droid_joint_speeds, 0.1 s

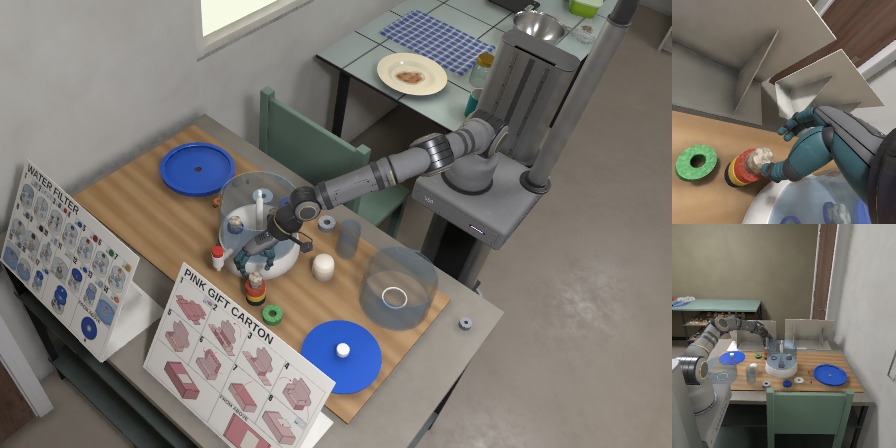R joints 1 69 -41 56 52 28 -8, 673 -234 139, 9 2 -100, 82 -57 6, 44, tips 13 11 104, 20 68 105, 6 68 105. Torso joints 579. Base. Camera 1317 350 1317, -57 -34 -75, -61 78 11

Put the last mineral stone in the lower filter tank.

[0.00, 0.00, 0.00, 0.00, 0.00, 0.00, 0.00, 0.44, 0.000, 0.000, 0.000, 0.000, 0.000, 0.000, 0.000, 0.000, 0.000, 0.000, 0.000, 0.000, 0.00]
